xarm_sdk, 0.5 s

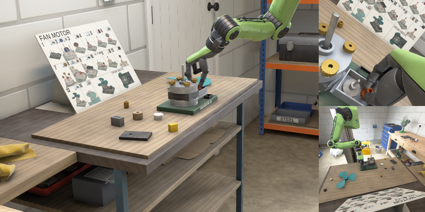R 360 -376 73, 0 0 -100, 55 -84 0, 5, tips 14 36 124, 24 55 125, 7 56 125, -10 43 56. Base. Camera 1243 1013 491, -45 -85 -29, -88 48 -4
arm.set_servo_cartesian([360.0, -376.1, 72.7, -179.8, 0.2, 33.2])
arm.set_gripper_position(44)
arm.move_thumb(14.5, 35.6, 123.7)
arm.move_index(24.0, 55.0, 125.4)
arm.move_middle(6.8, 56.3, 125.0)
arm.move_ring(-10.0, 42.9, 56.0)
base.move(0.0, 0.0, 0.0)

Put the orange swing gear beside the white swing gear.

arm.set_servo_cartesian([359.6, -375.4, 68.3, -179.9, 0.0, 34.5])
arm.set_gripper_position(61)
arm.move_thumb(14.6, 33.9, 123.7)
arm.move_index(23.9, 56.5, 125.5)
arm.move_middle(6.5, 57.8, 125.1)
arm.move_ring(-10.0, 42.7, 55.6)
